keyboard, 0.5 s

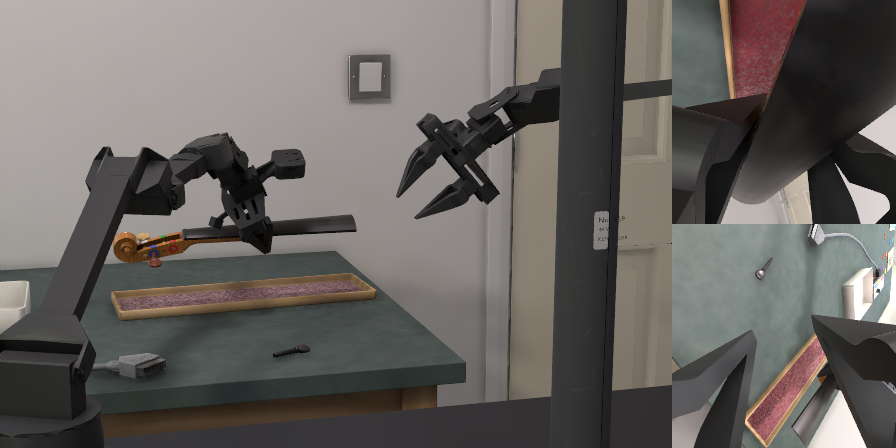R 105 258 1538, -74 65 -16, -63 -76 -14, 40. L -117 355 1739, 32 80 50, -26 -43 86, 26. Camera 461, 0 18 98, 100 1 0

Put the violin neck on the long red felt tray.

L> d1 f30 w11 i1 q1 j1 x10
